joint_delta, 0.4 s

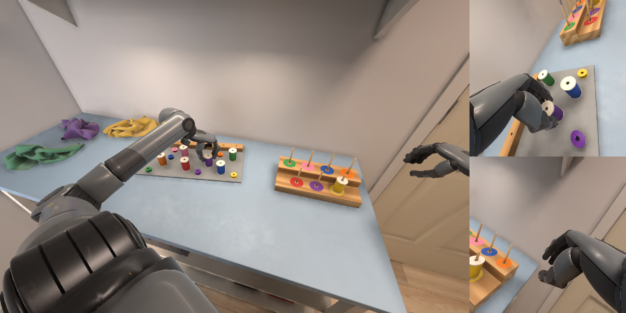R joints 52 35 -28 78 74 -47 -8, 758 -81 180, 23 44 -87, 71 53 46, 23, tips 17 27 123, 25 66 125, 6 66 125, -14 67 121. L joints -12 62 20 104 76 -68 -17, 486 523 56, -1 0 -100, -96 29 1, 30, tips 17 -22 124, 25 -68 125, 6 -69 125, -13 -40 67. Torso joints 583. Base. Head 41 40. Camera 114 56 548, 58 50 -64, 66 -75 0

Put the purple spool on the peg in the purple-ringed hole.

R500500500501500500500501t500500500i500500500m500500500r499500500 L500505507504504493504484t501492498i500504499m500504498r500500497 B500500500 E500500
